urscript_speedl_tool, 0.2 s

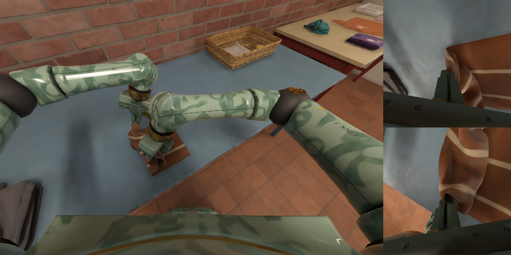R -138 408 160, -42 89 -19, 38 36 86, 3. L -220 408 294, -35 89 -30, 94 35 -6, 3. Base. Head 0 56. Camera 498, 0 83 56, 100 0 0

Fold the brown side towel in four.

speedl(in_tool([-0.009, 0.016, 0.003, 0.00, 0.00, 0.00]), a=5) # right
rq_move(255) # right
speedl(in_tool([0.011, 0.017, 0.003, 0.00, 0.00, 0.00]), a=5) # left
rq_move(253) # left
set_base([0.000, 0.000, 0.00])
set_head([0.00, 0.00])
